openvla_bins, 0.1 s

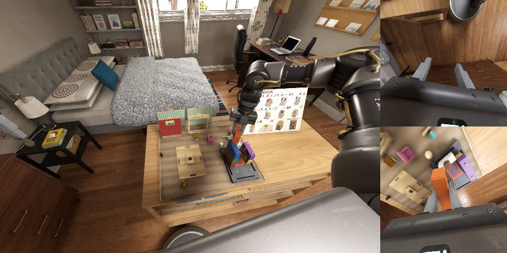R 236 28 658, -5 79 61, 96 20 -17, 25. L -445 44 311, 0 69 73, -18 71 -68, 59. Base. Head -15 47. Camera 718, 0 -69 -73

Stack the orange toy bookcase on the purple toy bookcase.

144 134 126 128 113 112 0 128 128 128 128 128 128 137 128 128 128 128 128
